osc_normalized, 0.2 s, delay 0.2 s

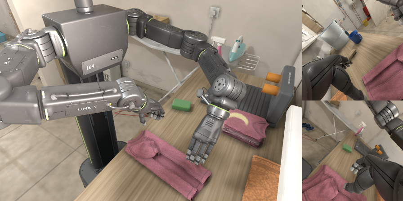R 418 -22 183, 0 2 -100, -6 100 2, 35, tips 12 16 105, 18 63 106, 3 63 106, -11 64 102, -23 65 92. L 613 3 177, 1 -2 -100, -10 99 -2, 81, tips 13 11 103, 18 -90 104, 3 -90 105, -11 -90 102, -24 -88 86. Base. Camera 769 -354 647, -56 55 -62, 70 71 0

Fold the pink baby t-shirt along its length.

[0.061, -0.039, -0.015, 0.005, 0.006, -0.093, 0.13, 0.000, 0.000, 0.000, 0.000, 0.000, 0.000, 0.000, 0.000, 0.000, 0.000, 0.000, 0.000, 0.000, 0.000, 0.000, -0.006, 0.062, -0.016, -0.009, 0.010, 0.094, -0.99, 0.000, -0.012, 0.004, 0.000, 0.023, 0.006, 0.000, 0.012, 0.000, 0.000, 0.008, 0.000, 0.000, 0.011, 0.005, 0.000, 0.000, 0.000]
